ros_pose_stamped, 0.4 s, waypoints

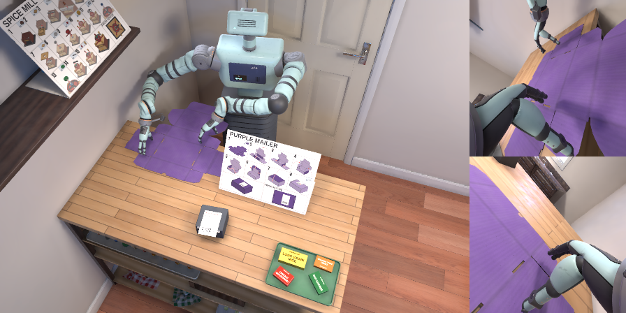R 464 -459 932, 2 0 -100, 99 -13 2, 81, tips 13 -10 103, 18 89 104, 3 89 105. L 361 -166 937, 4 -3 -100, -71 71 -5, 81, tips 12 11 103, 17 -90 104, 3 -90 105. Base. Camera 1622 237 2446, -60 -13 -79, -17 98 -3
right_pose: {position: {x: 0.4639, y: -0.4589, z: 0.9325}, orientation: {x: 0.752, y: 0.659, z: 0.008, w: 0.009}}
right_gripper: {position: 0.0806}
right_thumb: {thumb_x: 0.0129, thumb_y: -0.0101, thumb_z: 0.1033}
right_index: {index_x: 0.0179, index_y: 0.0892, index_z: 0.1042}
right_middle: {middle_x: 0.0032, middle_y: 0.0894, middle_z: 0.1054}
left_pose: {position: {x: 0.3609, y: -0.1658, z: 0.9374}, orientation: {x: -0.383, y: 0.924, z: -0.020, w: 0.013}}
left_gripper: {position: 0.0806}
left_thumb: {thumb_x: 0.0125, thumb_y: 0.0109, thumb_z: 0.1031}
left_index: {index_x: 0.0174, index_y: -0.0897, index_z: 0.1040}
left_middle: {middle_x: 0.0031, middle_y: -0.0898, middle_z: 0.1053}
base: {forward: 0.0000, left: 0.0000, turn_left: 0.000}

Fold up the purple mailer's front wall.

right_pose: {position: {x: 0.5332, y: -0.4137, z: 0.9333}, orientation: {x: 0.784, y: 0.620, z: 0.001, w: 0.000}}
right_thumb: {thumb_x: 0.0128, thumb_y: -0.0106, thumb_z: 0.1037}
right_index: {index_x: 0.0179, index_y: 0.0892, index_z: 0.1043}
right_middle: {middle_x: 0.0034, middle_y: 0.0897, middle_z: 0.1057}
left_pose: {position: {x: 0.2746, y: -0.2183, z: 0.9355}, orientation: {x: -0.204, y: 0.979, z: -0.016, w: 0.005}}
left_gripper: {position: 0.0800}
left_thumb: {thumb_x: 0.0127, thumb_y: 0.0100, thumb_z: 0.1036}
left_middle: {middle_x: 0.0031, middle_y: -0.0902, middle_z: 0.1052}
base: {forward: 0.0000, left: -0.0002, turn_left: 0.000}
